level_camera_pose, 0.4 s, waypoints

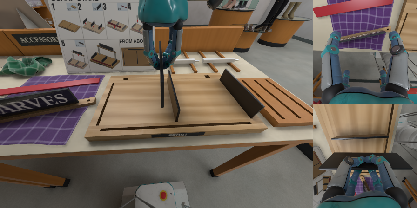R 11 112 236, 1 100 1, -70 2 -71, 4, tips 0 -8 122, 9 0 122, 0 10 123, -10 0 123. L -366 17 210, 0 100 0, 64 0 77, 126, tips 0 73 123, 73 0 123, 0 -73 123, -73 0 123. Base. Head -5 47. Camera 268, 0 73 68, 100 0 0
R503528309501600501430502429004t500500500i500500500m500500500r500500500 L408504303500600500564500577126t500500500i500500500m500500500r500500500 B500500500 E500500

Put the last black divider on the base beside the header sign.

R503528309501600501430501428000t499529476i463500462m499459458r540500458 L409504302500600500565500576126 B516500514
